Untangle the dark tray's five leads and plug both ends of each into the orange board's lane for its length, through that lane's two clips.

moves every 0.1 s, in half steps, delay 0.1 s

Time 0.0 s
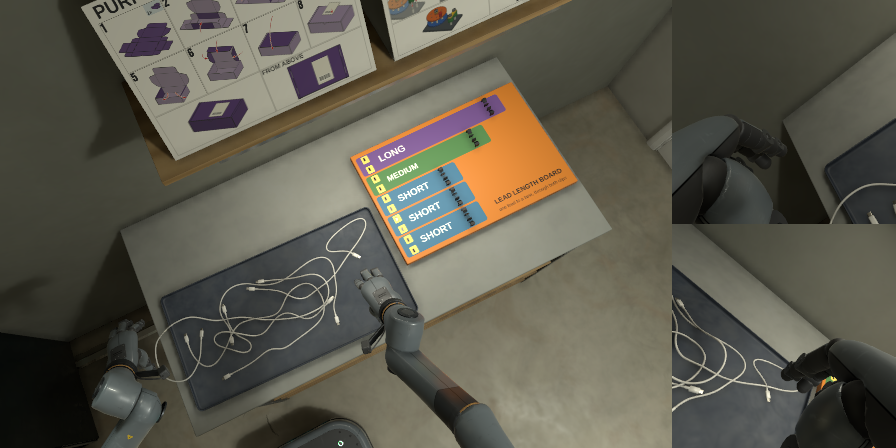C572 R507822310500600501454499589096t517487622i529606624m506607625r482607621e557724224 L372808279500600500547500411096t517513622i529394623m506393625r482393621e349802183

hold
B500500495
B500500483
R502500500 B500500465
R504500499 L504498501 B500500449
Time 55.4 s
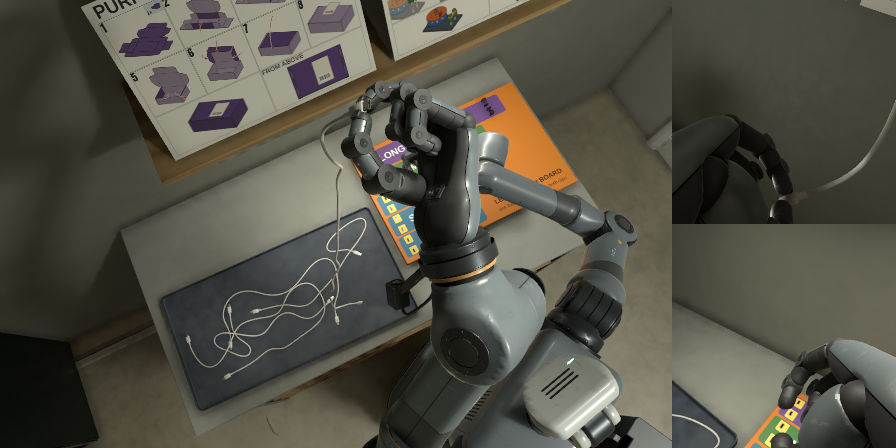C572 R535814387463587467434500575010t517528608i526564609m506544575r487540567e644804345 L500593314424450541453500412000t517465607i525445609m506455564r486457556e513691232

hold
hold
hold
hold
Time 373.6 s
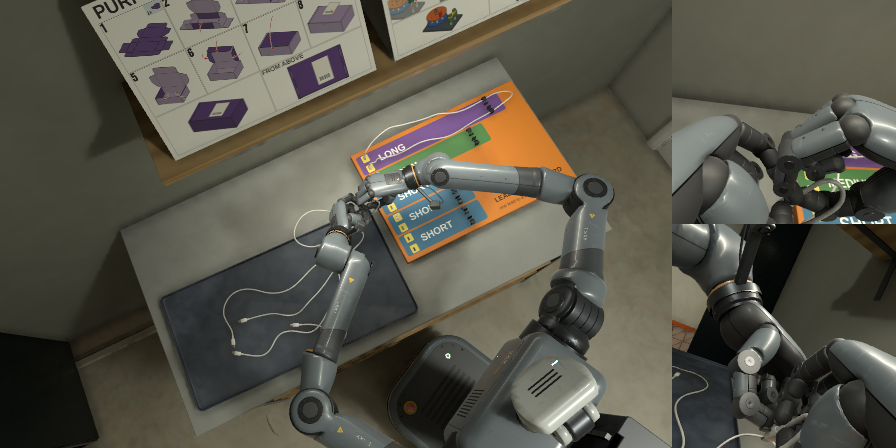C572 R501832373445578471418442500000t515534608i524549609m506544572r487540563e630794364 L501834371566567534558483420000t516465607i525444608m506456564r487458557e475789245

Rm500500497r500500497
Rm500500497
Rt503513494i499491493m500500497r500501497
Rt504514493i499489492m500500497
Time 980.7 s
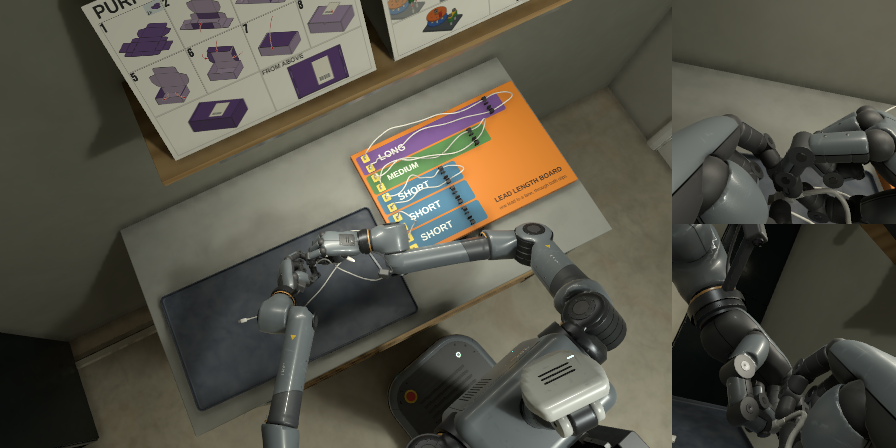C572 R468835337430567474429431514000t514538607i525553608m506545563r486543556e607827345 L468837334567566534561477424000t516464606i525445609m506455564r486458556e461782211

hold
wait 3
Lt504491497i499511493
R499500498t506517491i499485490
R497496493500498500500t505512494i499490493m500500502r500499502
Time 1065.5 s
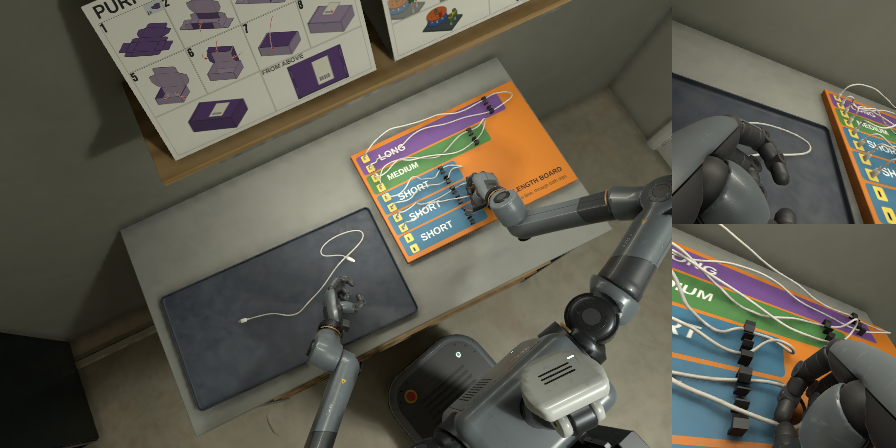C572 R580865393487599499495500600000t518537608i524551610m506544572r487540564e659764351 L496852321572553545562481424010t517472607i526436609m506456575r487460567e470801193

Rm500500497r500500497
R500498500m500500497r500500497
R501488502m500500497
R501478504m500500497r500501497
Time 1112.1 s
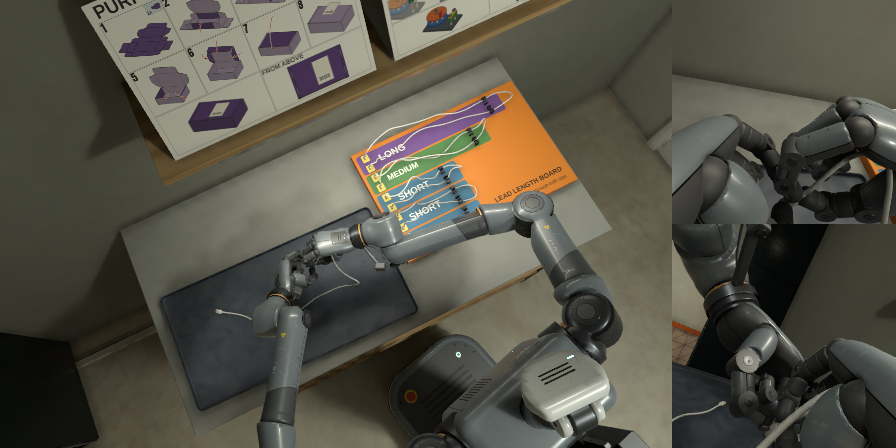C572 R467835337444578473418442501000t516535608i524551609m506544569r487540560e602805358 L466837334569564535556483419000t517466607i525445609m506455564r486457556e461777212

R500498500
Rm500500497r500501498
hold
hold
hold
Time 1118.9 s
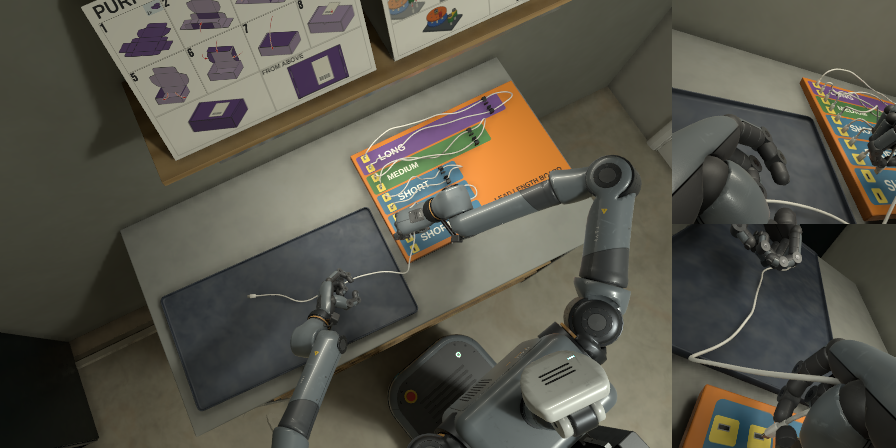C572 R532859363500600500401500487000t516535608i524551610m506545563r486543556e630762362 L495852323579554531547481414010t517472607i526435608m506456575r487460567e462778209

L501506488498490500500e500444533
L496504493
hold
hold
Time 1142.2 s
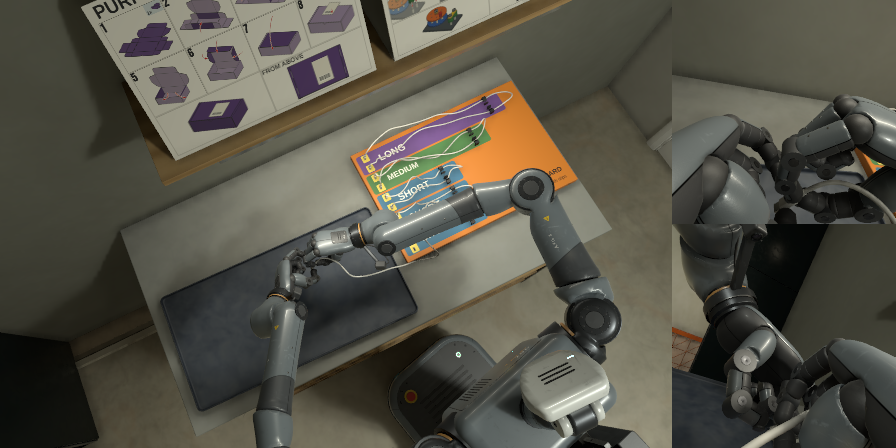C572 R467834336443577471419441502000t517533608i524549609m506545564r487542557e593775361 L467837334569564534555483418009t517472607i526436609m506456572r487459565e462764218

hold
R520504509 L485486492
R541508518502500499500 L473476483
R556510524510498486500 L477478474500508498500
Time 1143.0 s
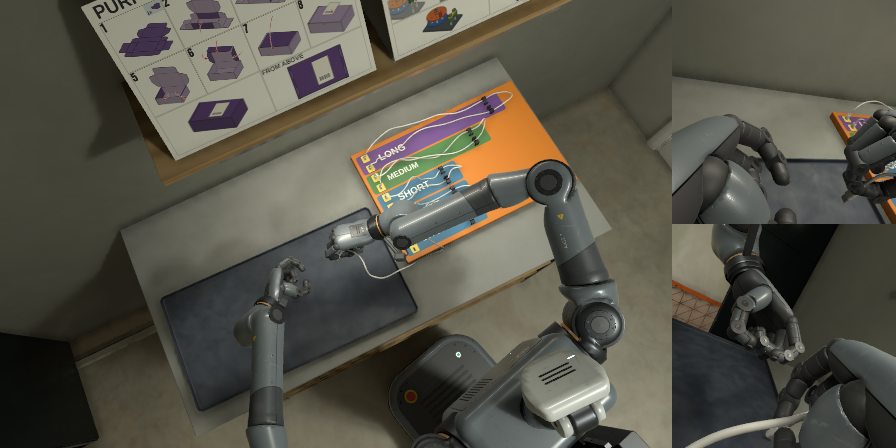C572 R484839343460589479409458495000t517533608i524549609m506545564r487542557e598759361 L463834325576561524543482412009t517472607i526436609m506457574r487459566e462768213

R564518517515498471500 L529530466503530488500e497554495
R561520512515498473500 L523526471500528490500e500552500
R560520508515498473500 L518520476502522492500e500540498
R558520506515498473500 L510512486501512496500e500520498
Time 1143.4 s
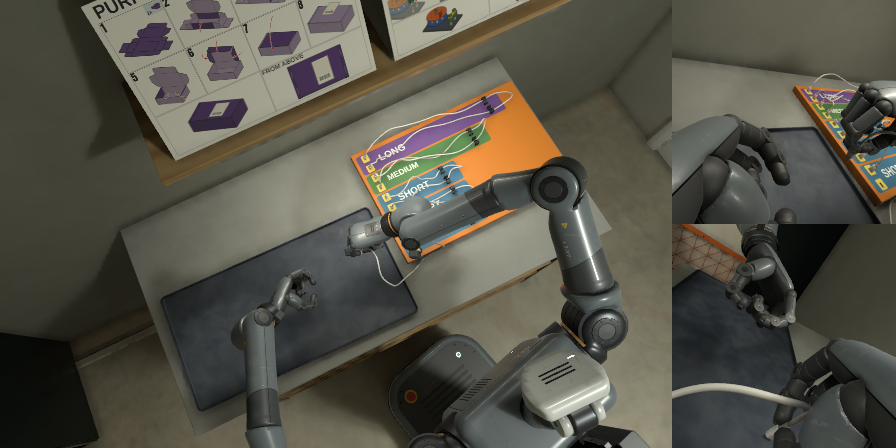C572 R498843346480597489403479490000t517533608i524549609m506545564r487542557e595741353 L469840318584554508521481404009t517472607i526436609m506457574r487459566e461779212

R558520506514498475500e468446451
R550514506513500480500e471454458
R541514501510500484500e477470468
R522510503e486486480
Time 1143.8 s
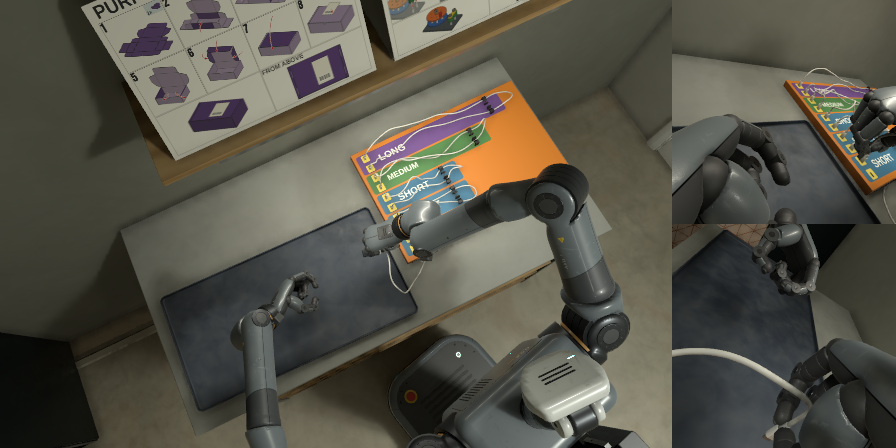C572 R510847347496600499401496488000t517533608i524549609m506545564r487542557e590730344 L470841316585553505518481404009t517472607i526436609m506457574r487459566e461781212

R506502501e496494491
R502500499500498498500e499500498
hold
R498498500500500500500
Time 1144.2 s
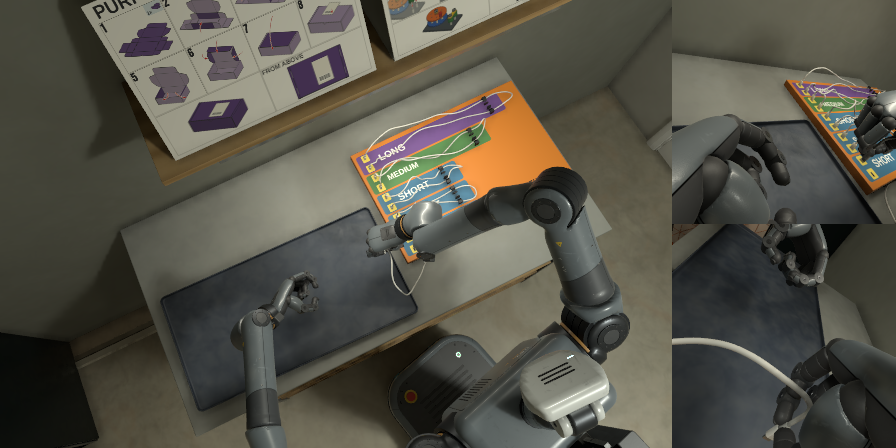C572 R512848347499600500401499487000t517533608i524549609m506545564r487542557e588729342 L470841317585553505518481404009t517472607i526436609m506457574r487459566e461781212

R500500500499500498500 L504502499
R514506501490500489500 L520510501500496500500
R528510503482502481500 L538518503500490500500
R539514507476502478500 L552522504500488500500
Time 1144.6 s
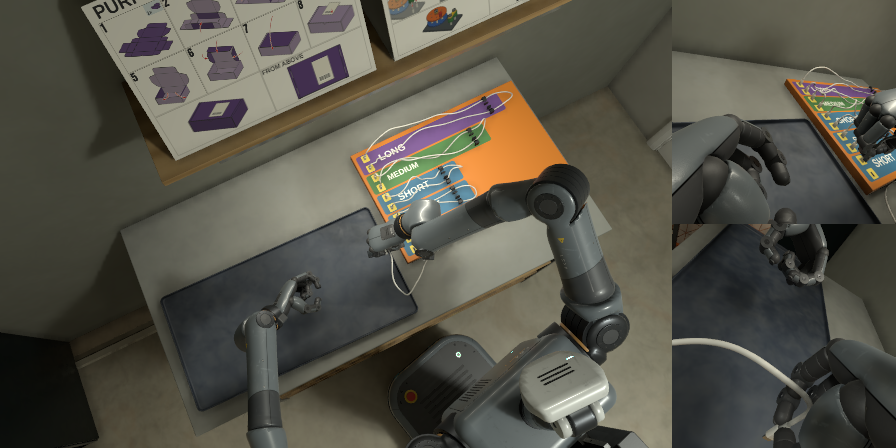C572 R514849347505600495401504487000t517533608i524549609m506545564r487542557e590730344 L473843316584553507520481404009t517472607i526436609m506457574r487459566e461781211

R541514510476502478500e562560560 L556524505500488500500
R538514511483502484500e553550543 L554526505500486500500
R533512510e540530524 L552524504500486500500
R527512506503500503500e525504508 L547522501500488500500
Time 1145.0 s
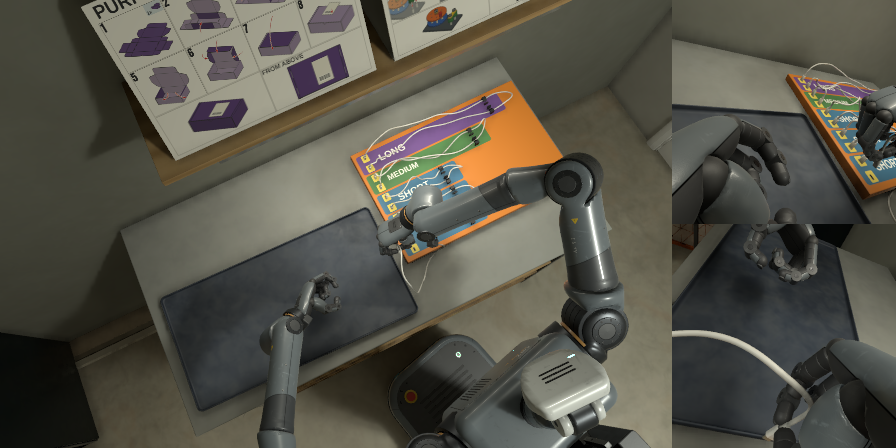C572 R523852349518597481402516488000t517533608i524549609m506545564r487542557e602741355 L485848318583553515530480407009t517472607i526436609m506457574r487459566e462780208

R527514508510498509500 L539516501500492500500
R527516508513498513500 L522508501500496500500
R526516510513500513500 L506502499500498500500
R526514510513500513500 L500500500
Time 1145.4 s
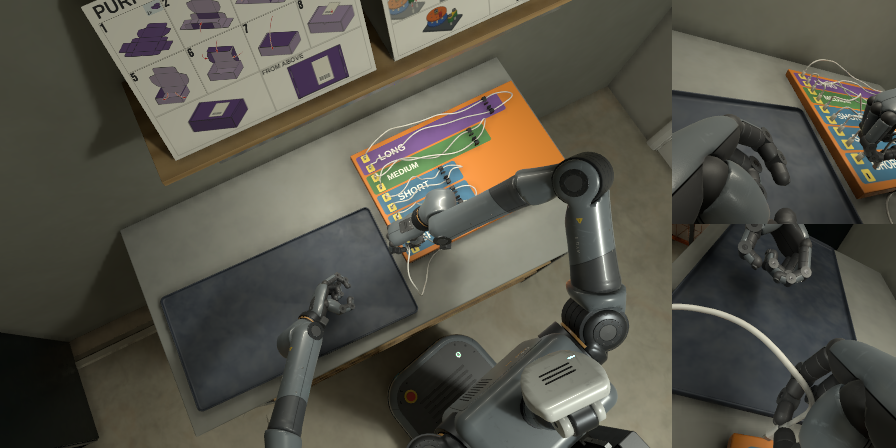C572 R529855351511599489401510488000t517533608i524549609m506545564r487542557e606739355 L491851319582553519534480408009t517472607i526436609m506457574r487459566e462779208

R526514510513498513500
R526514510513498513500e489486487
R524514510512500511500e504500499
R515508508507500506500e507502504 L500500500
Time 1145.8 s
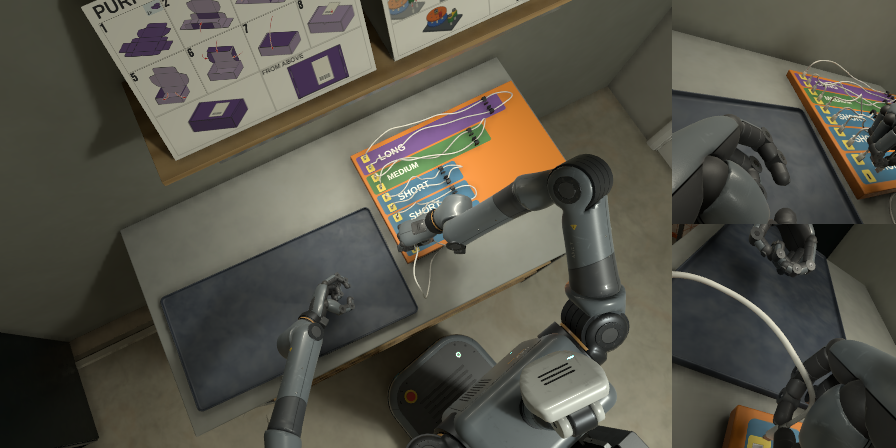C572 R534858354501600499401501488000t517533608i524549609m506545564r487542557e602734351 L491851318582553520535481408009t517472607i526436609m506457574r487459566e462779208

Re502500500
R500500500
R500500498500500500500
hold
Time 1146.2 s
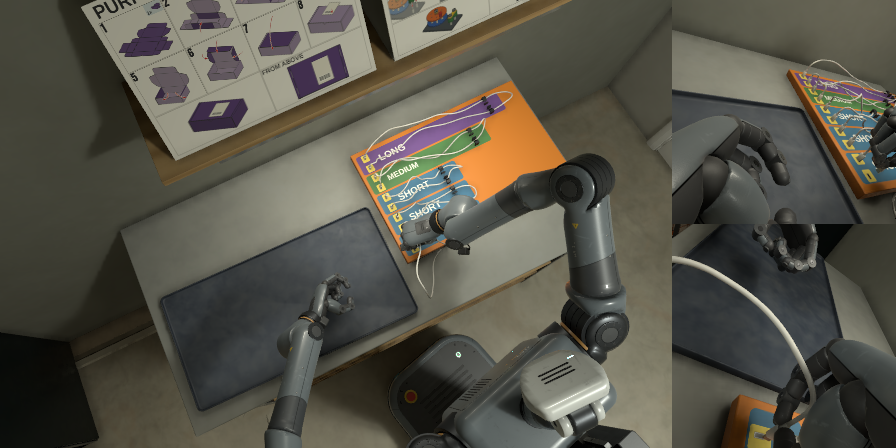C572 R536859355500600501401500487000t517533608i524549609m506545564r487542557e603734351 L491851319582553520535480408009t517472607i526436609m506457574r487459566e462780208

hold
hold
R497494497493500496500
R493490494483500492500
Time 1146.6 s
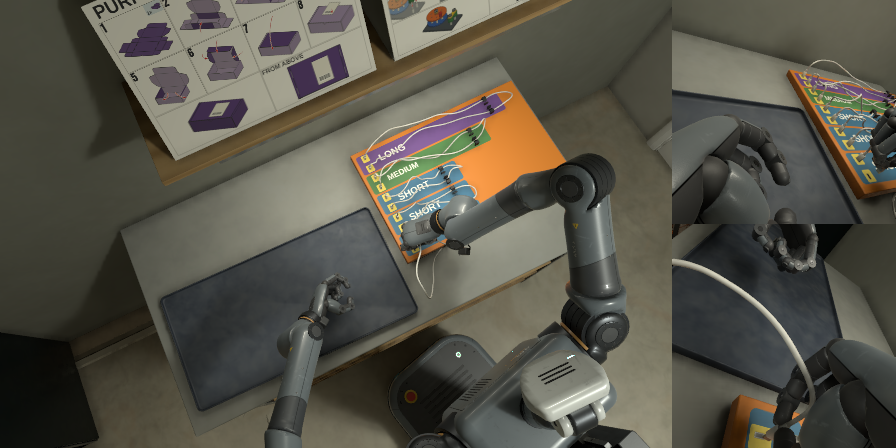C572 R536859355499600501401500488000t517533608i524549609m506545564r487542557e603734351 L491851319582553520535480408009t517472607i526436609m506457574r487459566e462779208

R491486494478500489500
R491484494476500488500
R493486496480500491500e543544527
R494488499485500492500e532538520
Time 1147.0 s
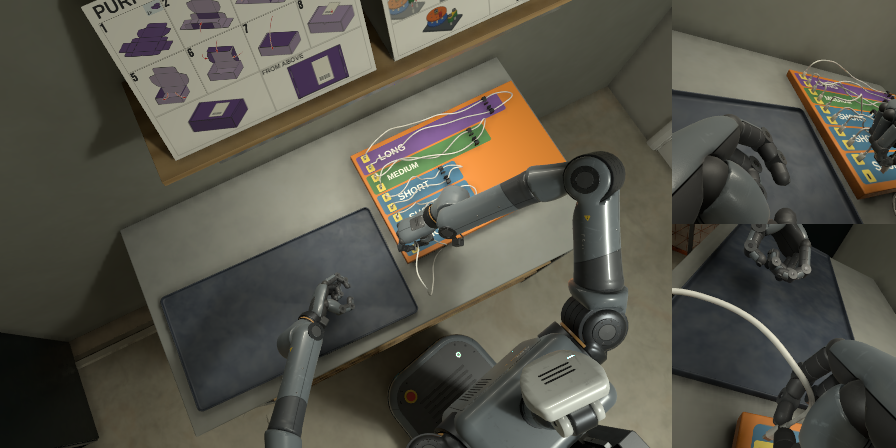C572 R534856353508598484401506487000t517533608i524549609m506545564r487542557e611740356 L491851319582553520535480408009t517472607i526436609m506457574r487459566e462779208

R496494499493500496500e516520510
Re505508503
hold
hold
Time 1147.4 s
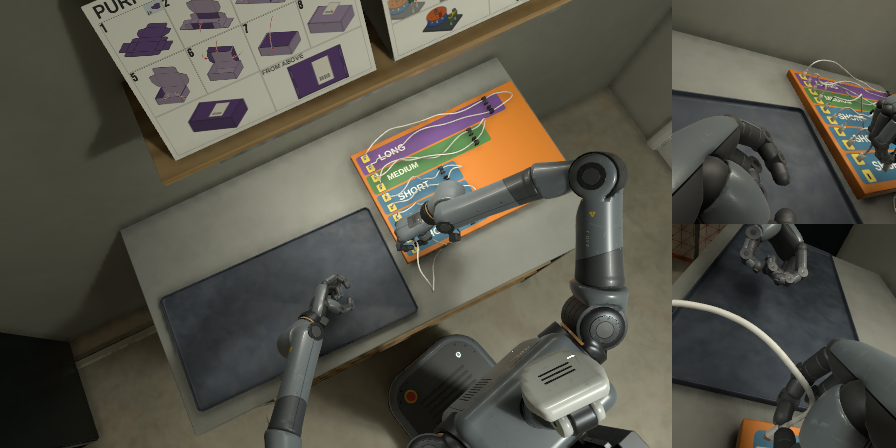C572 R533855352510597479401508487000t517533608i524549609m506545564r487542557e616745359 L491851319582553520535480408009t517472607i526436609m506457574r487459566e462779208

hold
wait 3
Re523518507
Re538534513
Re538540513
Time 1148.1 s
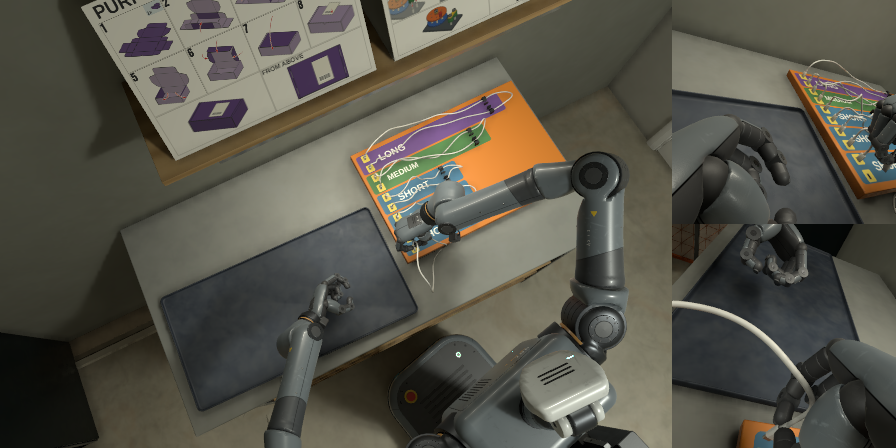C572 R533855352510597479401508487000t517533608i524549609m506545564r487542557e618747359 L491851318582553520535480408009t517472607i526436609m506457574r487459566e462779208

R500498500e537542511
Re535548510
Re535548508
Re534546506
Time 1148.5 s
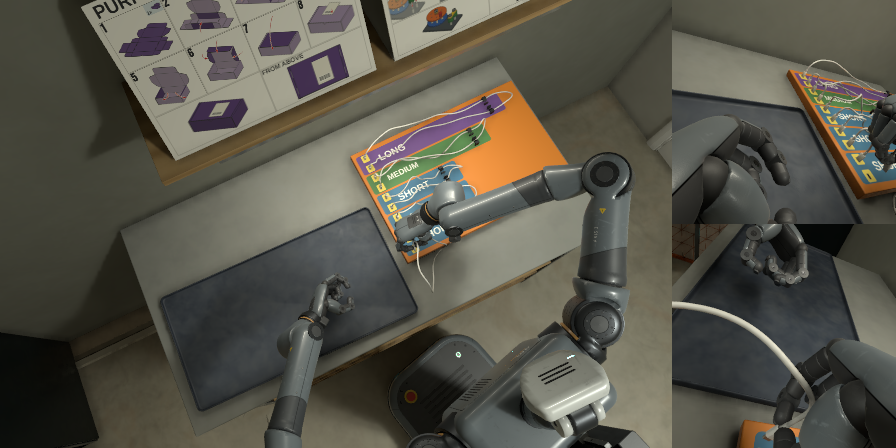C572 R533855352511597479401508487000t517533608i524549609m506545564r487542557e626756362 L491851319582553520535480408009t517472607i526436609m506457574r487459566e462779208

R500500500e528550505
Re528550503
Re522544501
hold
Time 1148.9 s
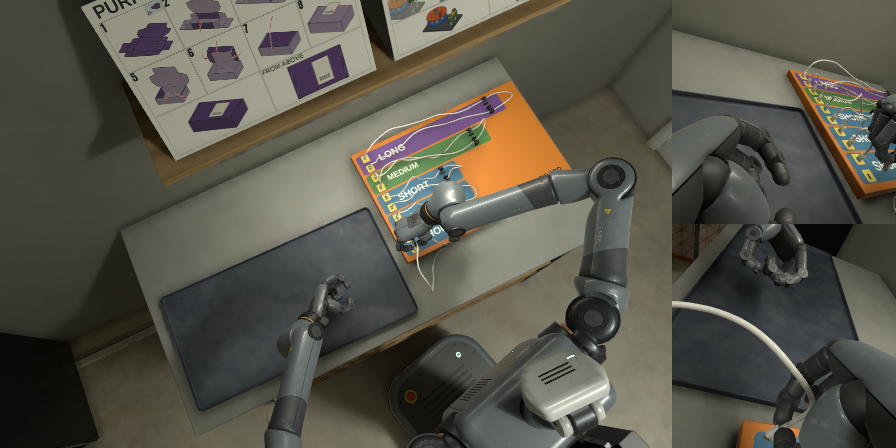C572 R534855352511597479401508487000t517533608i524549609m506545564r487542557e632767363 L491851319582553520535480408009t517472607i526436609m506457574r487459566e462779208

hold
hold
R500500500
R503506503507500504500
R505512503515500508500
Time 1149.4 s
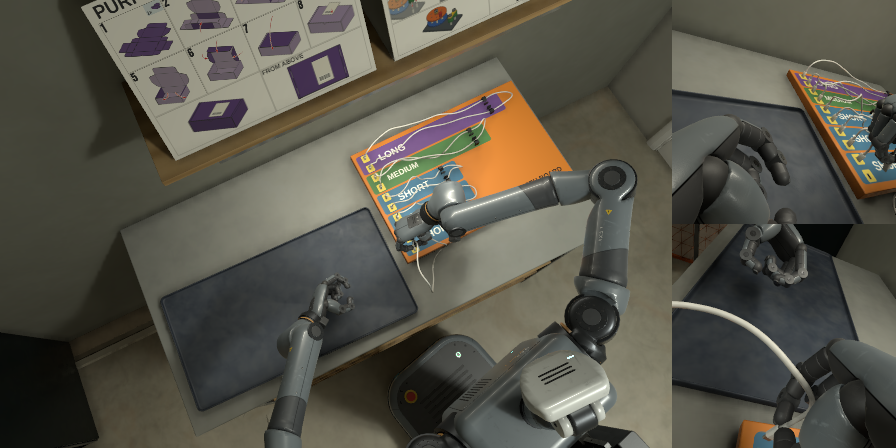C572 R534855352510597479401507487000t517533608i524549609m506545564r487542557e634770363 L491851319582553520535480408009t517472607i526436609m506457574r487459566e462779208

R509516504520500511500
R509518504523500514500
R507516504520500513500
R506512501512500509500
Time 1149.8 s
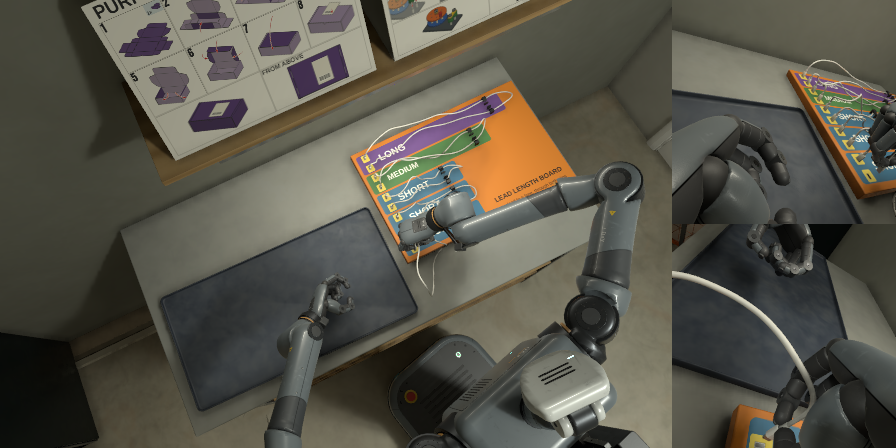C572 R535858354503600493401502488000t517533608i524549609m506545564r487542557e638771362 L491851319582553520535480408009t517472607i526436609m506457574r487459566e462779208

R504506501507500504500
R500502500
hold
hold
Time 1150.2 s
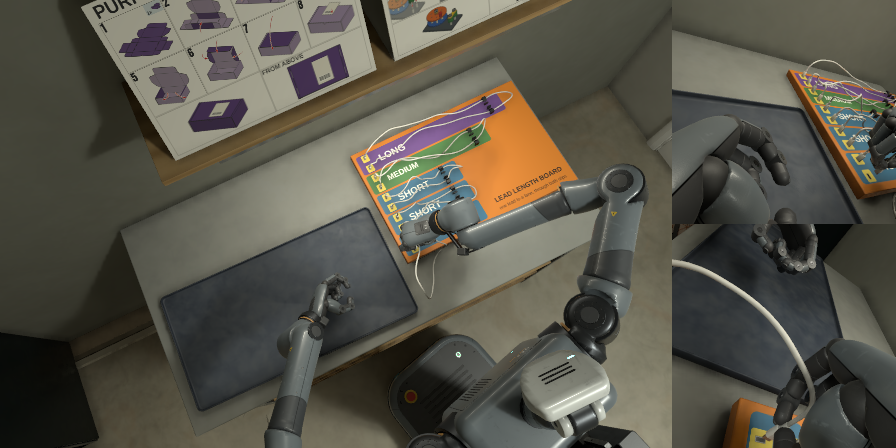C572 R536860354500600499401500488000t517533608i524549609m506545564r487542557e640773361 L491851319582553520535480408009t517472607i526436609m506457574r487459566e462779208

R500502500501494504500
R500506500501488506500
R500510500501486506500
R499510498500484508500
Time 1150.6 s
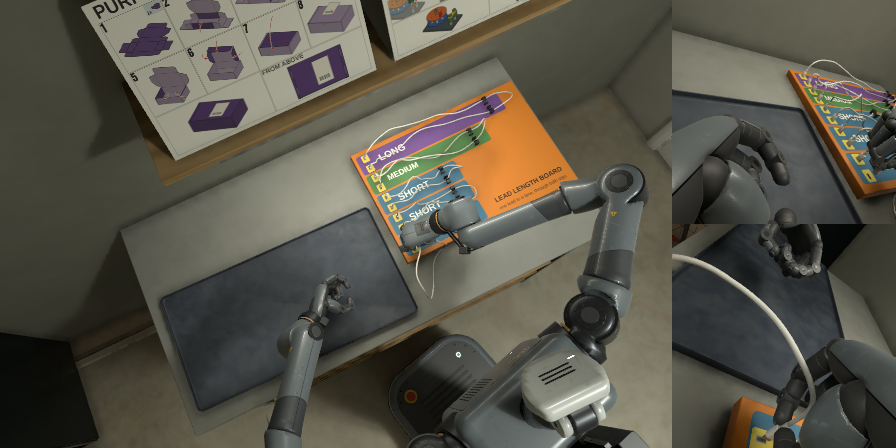C572 R535861354497600500402497482000t517533608i524549609m506545564r487542557e640773361 L491851319582553520535480408009t517472607i526436609m506457574r487459566e462779208

R498508500502486509500
R498506500501490506500
hold
hold
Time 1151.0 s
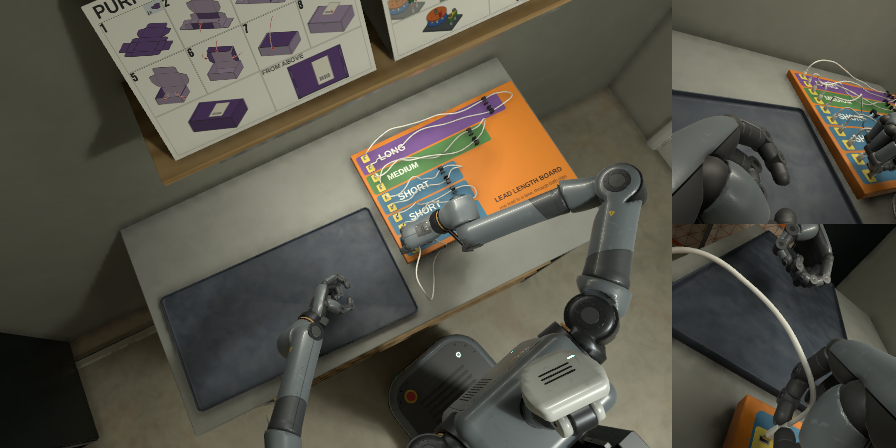C572 R535863354491600500404492473000t517533608i524549609m506545564r487542557e639772362 L491851319582553520535480408009t517472607i526436609m506457574r487459566e462779208

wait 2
R502502500
R502504499
R502502499
hold
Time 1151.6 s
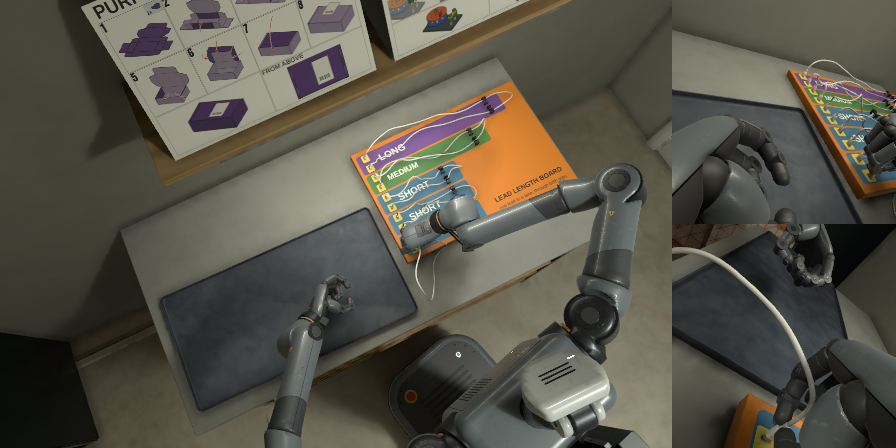C572 R535863354491600500404492473000t517533608i524549609m506545564r487542557e639772362 L491851319582553520535480408009t517472607i526436609m506457574r487459566e462779208

hold
R500504498
R500506498
hold
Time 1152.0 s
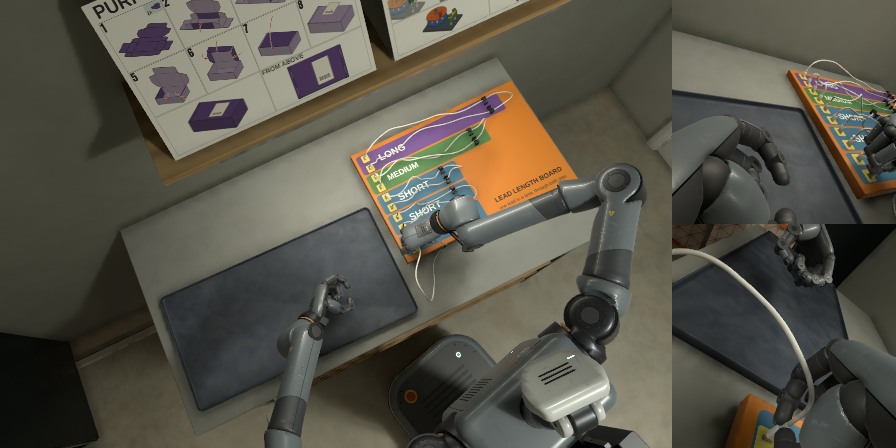C572 R535863354491600500404492473000t517533608i524549609m506545564r487542557e639773362 L491851319582553520535480408009t517472607i526436609m506457574r487459566e462779208

hold
R500504500
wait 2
R502508500t504520489i499482484r500501499
R504512501t504521489
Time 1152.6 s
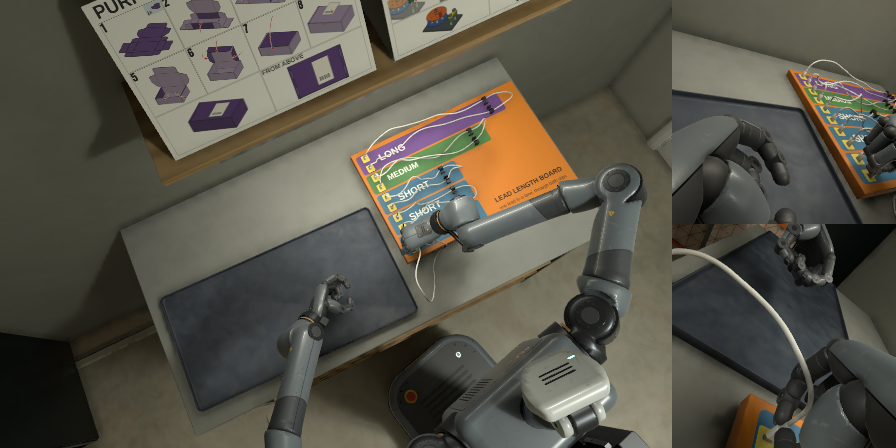C572 R535863354491600500404492473000t517533608i524549609m506545564r487542557e639773362 L491851318582553520535480408009t517472607i526436609m506457574r487459566e462779208

hold
Ri499481484
hold
hold
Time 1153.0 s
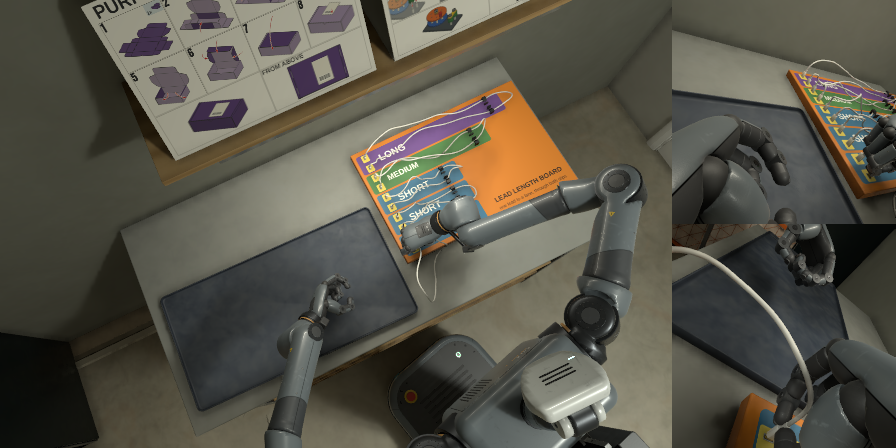C572 R535864354491600500404491473000t517533608i524549609m506545564r486543556e639773362 L491851318582553520535481408009t517472607i526436609m506457574r487459566e462779208

hold
R504516501
R506522501
hold
hold
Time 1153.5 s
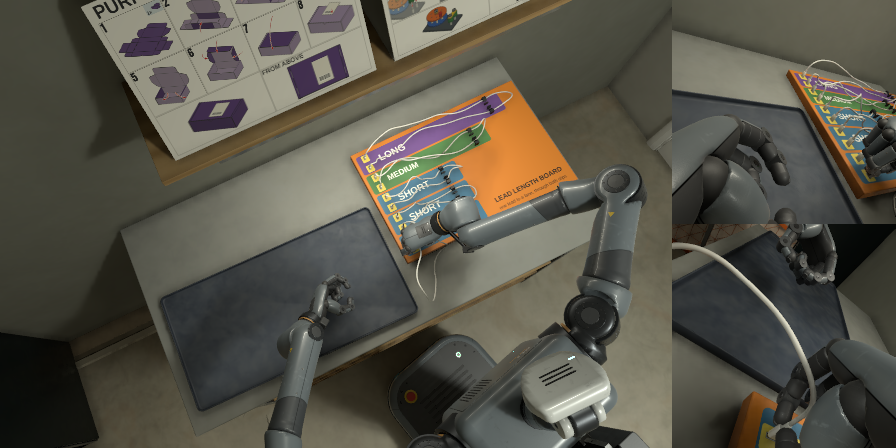C572 R535864354491600500404491473000t516533607i524549609m506545564r486543556e639773362 L491851318582553520535481408009t517472607i526436609m506457574r487459566e462779208

hold
hold
hold
R504512501
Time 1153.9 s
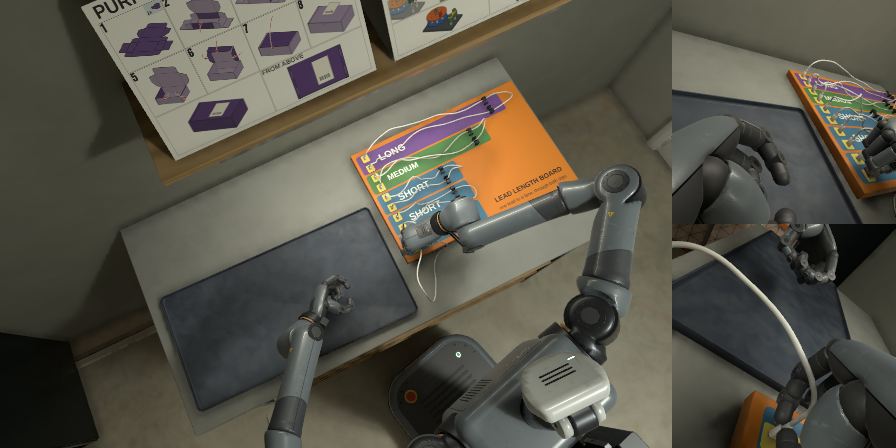C572 R536865354491600500404491473000t515533607i524549609m506545564r486543556e639774362 L491851318582553520535481408009t517472607i526436609m506457574r487459566e462779208

hold
hold
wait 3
R506514501
R506520501t506523488i499480482
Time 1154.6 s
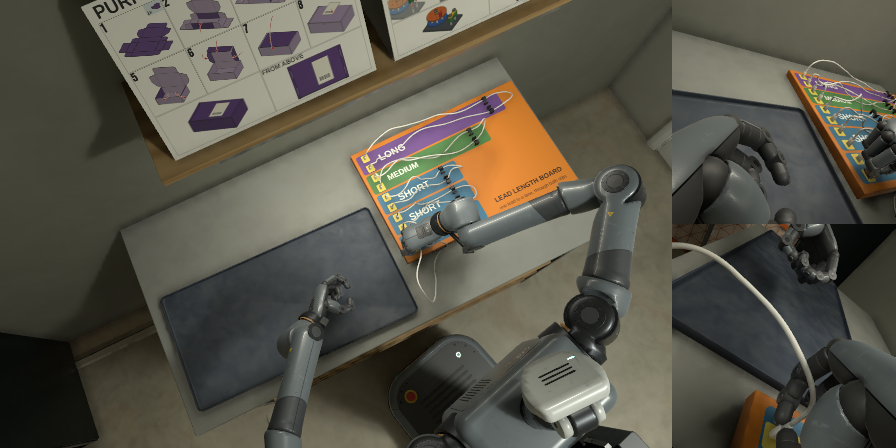C572 R536865353491600500404491473000t515533607i524549609m506545564r486543556e639774362 L491851318582553520535481408009t517472607i526436609m506457574r487459566e462779208

Ri499479481
R508520502
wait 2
R504512501
R502504500t506522489i499480483
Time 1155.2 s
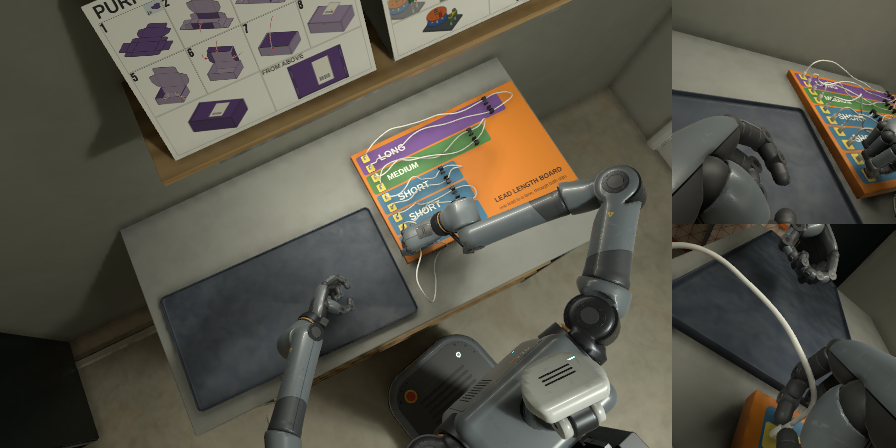C572 R536865353491600500404491473000t515533607i524549609m506545564r486543556e639774362 L491851318582553520535481408009t517472607i526436609m506457574r487459566e462779208

R500498500
R498492500
R498492500
hold
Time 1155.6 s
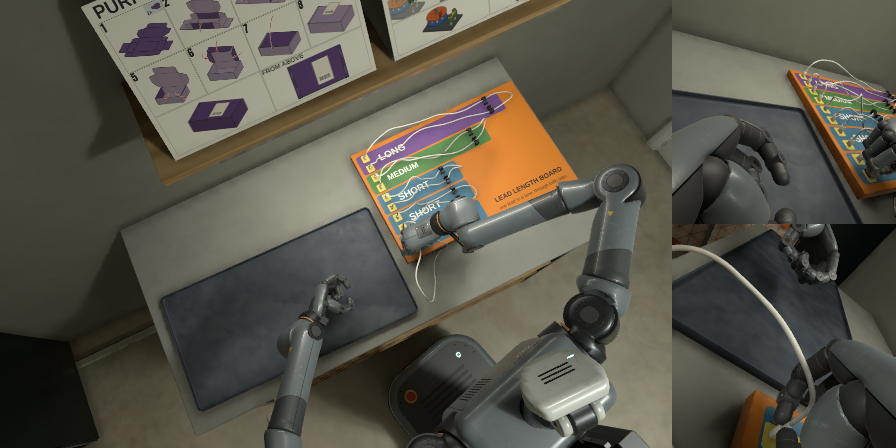C572 R536865353492600500404492473000t515534608i524549610m506545564r486543556e639774362 L491851319582553520535480408009t517472607i526436609m506457574r487459566e462779208

hold
Rt505521488i499481483
R500496498
R499494498
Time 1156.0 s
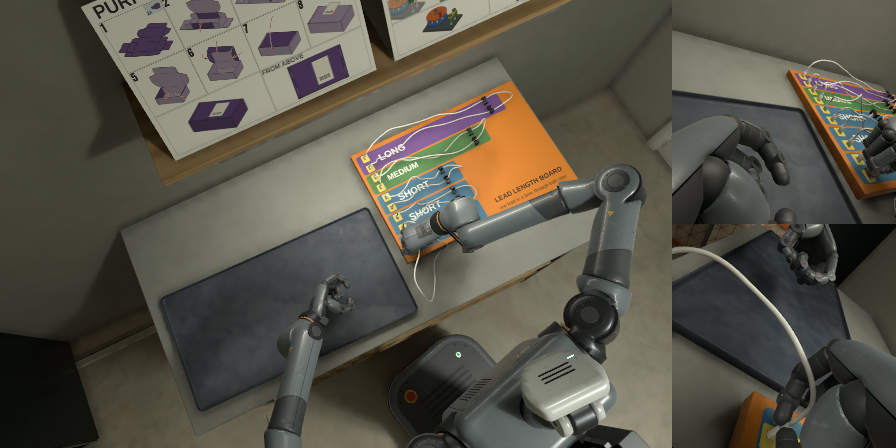C572 R535864354492600500404492473000t515534608i524549610m506545564r486543556e639774362 L491851319582553520535480408009t517472607i526436609m506457574r487459566e462779208

hold
hold
hold
hold
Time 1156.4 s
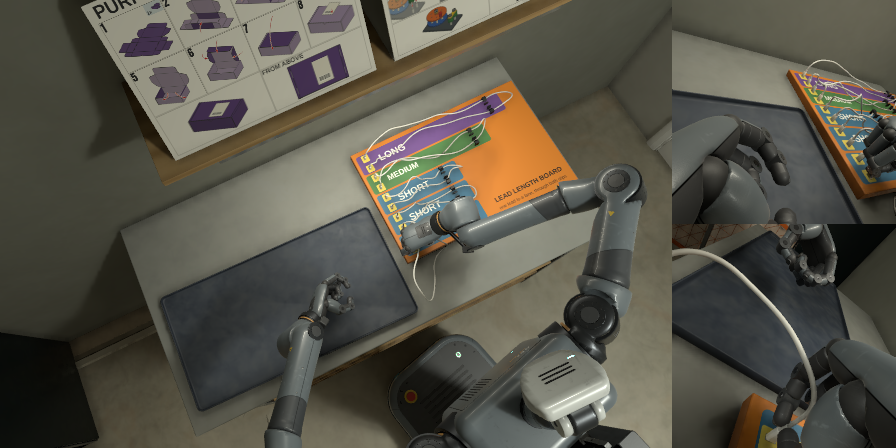C572 R535864353491600500404492473000t514534608i524549610m506545564r486543556e639773362 L491851319582553520535480408009t517472607i526436609m506457574r487459566e462779208

hold
hold
hold
R500496500
R500494500
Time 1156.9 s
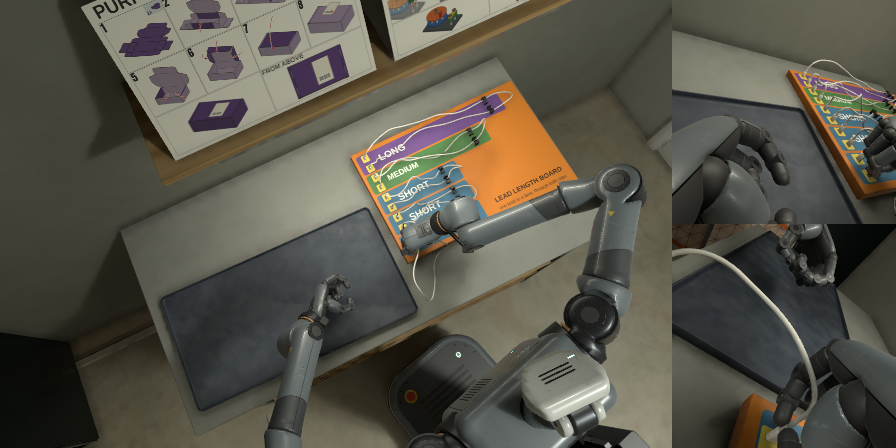C572 R535864353492600500404492473000t514534608i524549610m506545564r486543556e639773362 L491851319582553520535480408009t517472607i526436609m506457574r487459566e462779208

hold
hold
R500494498
hold
